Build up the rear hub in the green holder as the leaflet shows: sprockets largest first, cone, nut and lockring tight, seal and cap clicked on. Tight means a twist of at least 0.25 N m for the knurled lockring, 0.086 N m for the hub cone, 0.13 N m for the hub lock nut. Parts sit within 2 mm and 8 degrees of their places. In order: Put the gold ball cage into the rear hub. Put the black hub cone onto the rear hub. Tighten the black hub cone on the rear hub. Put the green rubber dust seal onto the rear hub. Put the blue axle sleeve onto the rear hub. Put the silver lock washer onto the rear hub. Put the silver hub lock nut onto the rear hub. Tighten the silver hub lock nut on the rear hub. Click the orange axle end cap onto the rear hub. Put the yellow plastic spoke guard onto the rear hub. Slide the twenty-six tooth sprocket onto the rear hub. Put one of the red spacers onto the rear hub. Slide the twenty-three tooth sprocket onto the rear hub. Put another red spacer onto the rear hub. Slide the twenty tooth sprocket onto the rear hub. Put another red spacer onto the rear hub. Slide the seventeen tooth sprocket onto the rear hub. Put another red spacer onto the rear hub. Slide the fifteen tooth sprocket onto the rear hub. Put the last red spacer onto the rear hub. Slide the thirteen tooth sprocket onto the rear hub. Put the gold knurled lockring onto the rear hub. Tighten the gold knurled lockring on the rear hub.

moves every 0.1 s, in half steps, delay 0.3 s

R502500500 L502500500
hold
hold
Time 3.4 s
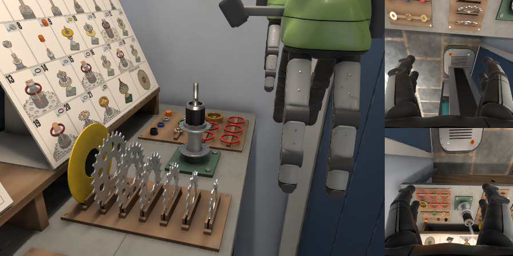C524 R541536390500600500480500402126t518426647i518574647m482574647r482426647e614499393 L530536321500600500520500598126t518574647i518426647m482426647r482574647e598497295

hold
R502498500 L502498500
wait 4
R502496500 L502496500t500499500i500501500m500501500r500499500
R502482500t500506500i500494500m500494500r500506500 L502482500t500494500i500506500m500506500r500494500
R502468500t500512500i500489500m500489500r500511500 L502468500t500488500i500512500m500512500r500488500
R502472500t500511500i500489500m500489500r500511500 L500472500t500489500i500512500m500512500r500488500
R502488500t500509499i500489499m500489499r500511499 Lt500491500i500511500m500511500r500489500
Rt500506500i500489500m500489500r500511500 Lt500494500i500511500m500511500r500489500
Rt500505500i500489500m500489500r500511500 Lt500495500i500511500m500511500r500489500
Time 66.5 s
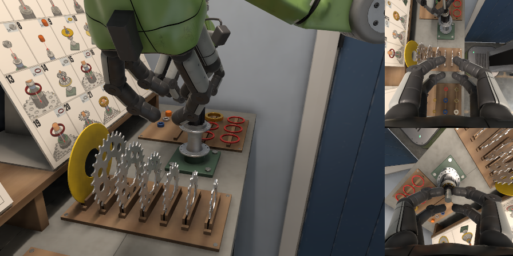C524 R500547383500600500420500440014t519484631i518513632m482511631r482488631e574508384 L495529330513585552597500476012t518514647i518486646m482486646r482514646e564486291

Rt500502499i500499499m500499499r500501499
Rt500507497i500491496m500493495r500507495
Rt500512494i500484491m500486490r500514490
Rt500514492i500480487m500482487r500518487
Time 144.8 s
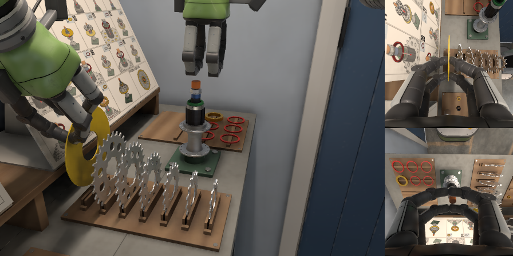C524 R507535383500600499486499401000t518492630i518506630m482507630r482493630e581495384 L463539345513585551597500476000t518505646i518494645m482494645r482506645e532482299

R502492551500412500500m500510500r500490500 L512460510508486482500
R504490560502398500500e498486511 L513478503513474473500e494494489
R510492567502390502500e498498511 L516486501517464466500e499508484
R514494567500392502500t500501500e500506512 L523488501519460461500e508514482
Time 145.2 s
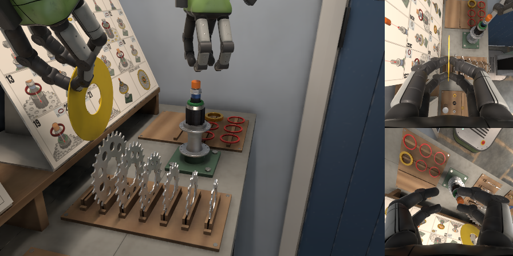C524 R507534391500600499539499408035t518474631i518525631m482526631r482474631e582491386 L465524348515583554598496480000t518505646i518494645m482494645r482506645e532475300

R516494556500406500500t500501500m500499500r500501500e500504512 L527488503520460459500e514520481
R515496544500426500500t500501500e498504509 L529492504520460459500e523524481
R509496525502458500500t500501500 L532494506520460459500
Rt500500499 L532494506520458461500
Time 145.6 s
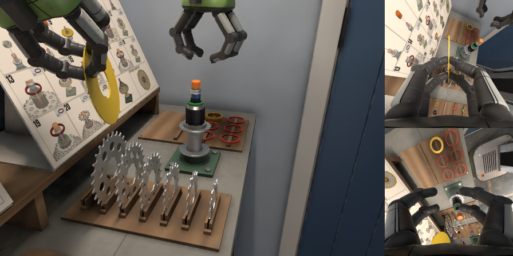C524 R509533404500600499591500458037t518473631i518526631m482527631r482473631e583491390 L469522349518571568596471504000t518505646i518494645m482494645r482506645e534478296

L534496507520458461500
L534498507520460459500
Re512454498 L537500509520460459500
Re512454500 L539502510520460461500
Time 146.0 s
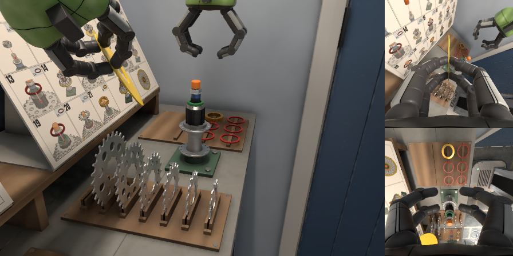C524 R510532407500600500597500475037t518474631i518526631m482526631r482474631e583491391 L476520351513555583576441527000t518505646i518494645m482494645r482506645e543483293

Re512456498 L541502512519464463500
Re512456498 L544500515518466468500
L552502524517466466500e584530499
Re496500501 L561508528519462463500e598544498
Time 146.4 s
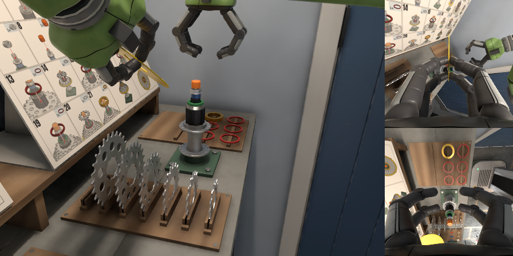C524 R510532407500600500597500475037t518474630i518526631m482526631r482474631e583491391 L483520353502541591549420535000t518505646i518494645m482494645r482506645e557488291

L564510532521462463500
L561512528519464463500
L550512524518468468500
R502500500 L541512518514470470500
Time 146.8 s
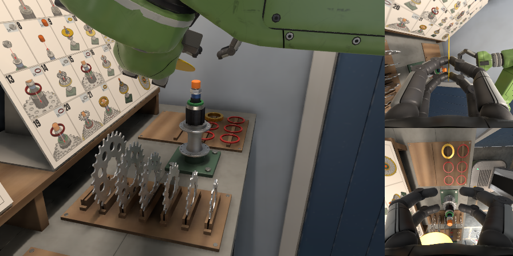C524 R510532407500600500597500475037t518474630i518526631m482526631r482474631e582491391 L494522359486531594517407533000t518505646i518494645m482494645r482506645e576494290

Re512456498 L534514517508480480500e556528492
L535516521500490488500
L536524525492496493500
L535534523489498494500e523508493
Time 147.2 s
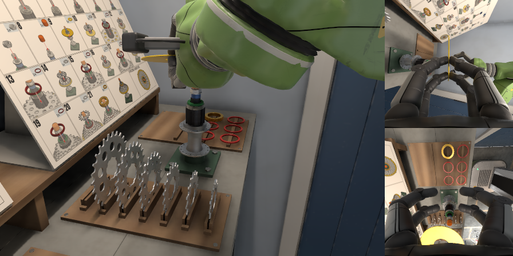C524 R510533407501600500597499475037t518474630i518526631m482526631r482474631e583489391 L501524363475528593495404527000t518505646i518494645m482494645r482506645e591496289

L524522515e513512495
L511510506e506508499
Le500500500
hold
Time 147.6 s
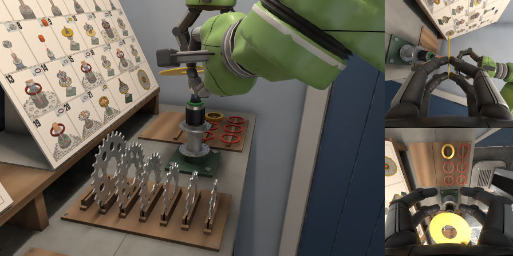C524 R510533407500600500597500475037t518474630i518526631m482526631r482474631e584486391 L507529367474534591490406533000t518505646i518494645m482494645r482506645e596499287

L502502500
L502512502
L503526504
L501540504
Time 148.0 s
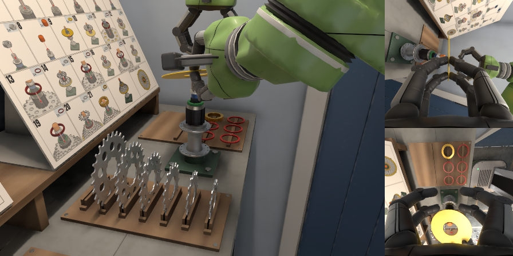C524 R510533407500600500597500475037t518474630i518526631m482526631r482474631e584486391 L507530367475534591491406533000t518505646i518494645m482494645r482506645e596499287

L500550502
L502552500
L502548500
L502542500
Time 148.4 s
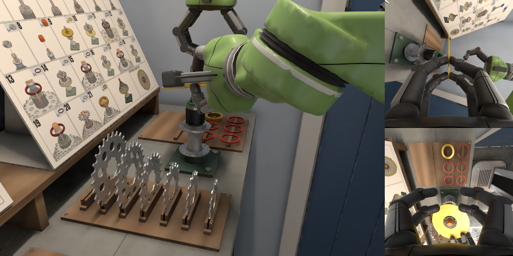C524 R510533407500600500597500475037t518474630i518526631m482526631r482474631e584486391 L507537368475534591491406533000t518505646i518494645m482494645r482506645e595501288

L502538500498500500500
L502532500
L500522502
L502516500
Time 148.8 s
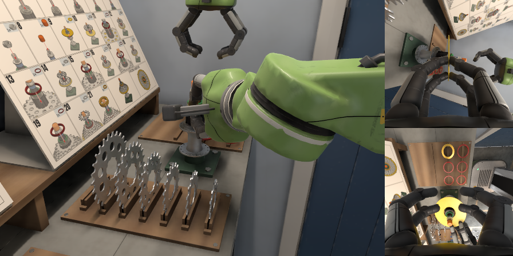C524 R510533407500600500597500475037t518474630i518526631m482526631r482474631e584486391 L507547368475534591491406533000t518505646i518494645m482494645r482506645e593504288

L502508498
L503506495
L505506495
L505508495
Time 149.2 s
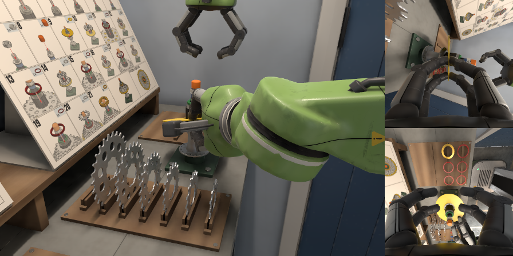C524 R510533407500600500597500475037t518474630i518526631m482526631r482474631e584486391 L507551368475534590491406533000t518505646i518494645m482494645r482506645e592505288

L505510495
L503512493
L503512493
L505510495
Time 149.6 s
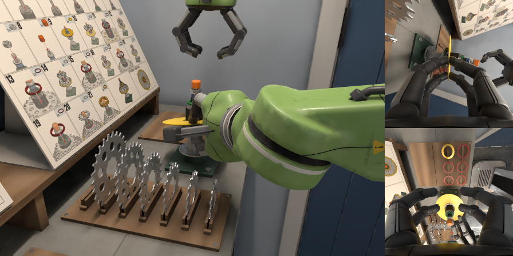C524 R510533407500600500597500475037t518474630i518526631m482526631r482474631e584486391 L507552368475534590491406533000t518505646i518494645m482494645r482506645e593506288

L505508497
L504506497
L503506495
L504506497
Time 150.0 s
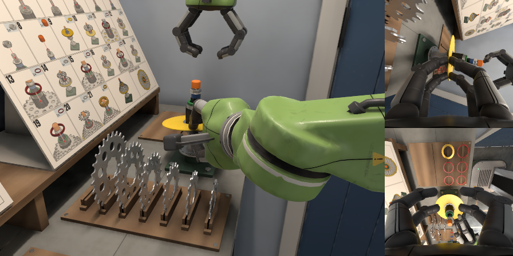C524 R510533407500600500597500475037t518474630i518526631m482526631r482474631e584486391 L507554367475534590491406533000t518505645i518493646m482494646r482506645e592507288

L504506497t500484491i500523486m500522487r500480489
L504504497t500495497i500509496m500508496r500493497
L503502495t500501500i500499500m500499500r500501500
Lt500501500
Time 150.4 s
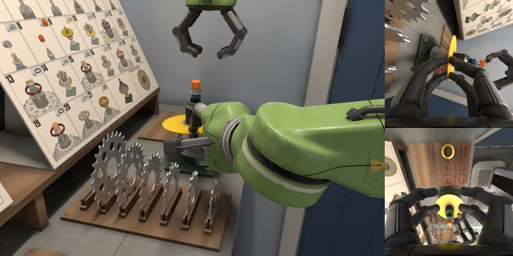C524 R510533407500600500597500475037t518474630i518526631m482526631r482474631e584486391 L507556367475534591491406533000t518505645i518493646m482493646r482506645e592507288

L504500497t500502500i500499500m500499500r500502500
L505500495t500502500i500499500m500499500r500502500
L504500491t500502499i500498499m500498499
L504500489
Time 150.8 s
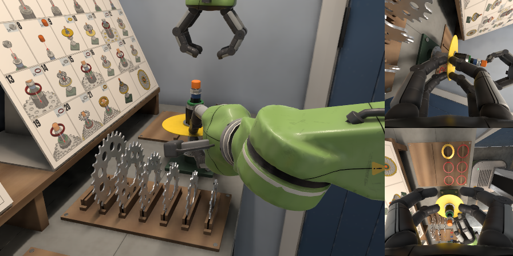C524 R510533407500600500597500475037t518474630i518526631m482526631r482474631e584486391 L507556367475534590491406533001t518507646i518491647m482491646r482508646e592507288

L505500487t500502500r500501500
L507498484t500502501i500499500m500499500r500502500
L507498482i500499501m500499501
L504498489t500502501m500499501r500502501
